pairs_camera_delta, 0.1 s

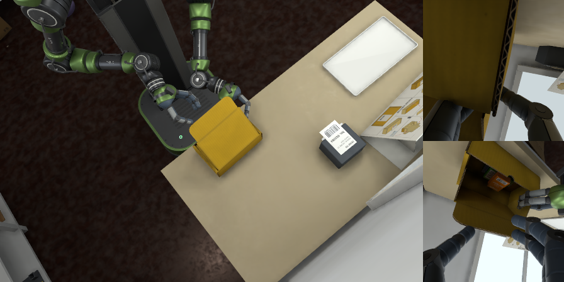R -68 -100 1424, 80 50 33, 30 -81 51, 52, tips 0 -35 146, 12 34 147, -12 33 147. L 123 -90 1525, 47 83 -31, 88 -47 8, 0, tips 0 7 144, 12 -6 146, -12 -8 145. Base. Camera 2334, -14 -31 -94

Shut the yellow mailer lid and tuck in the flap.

R: position x=+22 y=-14 z=-20 rotation rx=-1.5 ry=-12.7 rz=-3.0 grip=+1 thumb thumb_x=+0 thumb_y=+0 thumb_z=+0 index index_x=+0 index_y=+0 index_z=+0 middle middle_x=+0 middle_y=+0 middle_z=+0 | L: position x=+2 y=+2 z=+6 rotation rx=+0.2 ry=+0.9 rz=-0.4 thumb thumb_x=+0 thumb_y=-18 thumb_z=-9 index index_x=+0 index_y=+16 index_z=-8 middle middle_x=+0 middle_y=+14 middle_z=-6 | base forward=+0 left=+0 turn_left=+0.0
